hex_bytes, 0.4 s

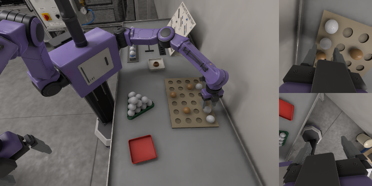R -340 399 66, 0 100 0, -67 0 -75, 94. L 351 671 405, 13 99 -10, -98 11 -13, 52. Base. Camera 1623, -5 80 60, 100 7 0

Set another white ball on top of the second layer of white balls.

8008008008008008000008007FE96C800800800729800800800
